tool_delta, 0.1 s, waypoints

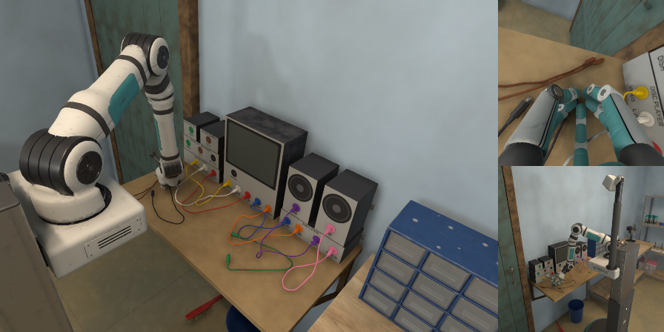R -284 811 1110, -22 70 68, 97 22 9, 15, tips 0 -15 147, 15 -5 147, 9 13 147, -9 13 147, -15 -5 147. Base. Camera 853, 4 55 83, 100 -7 0

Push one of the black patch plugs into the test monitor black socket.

R500500509499500500500t500500500i499500500m500500500r500500500l500500500 B500500499
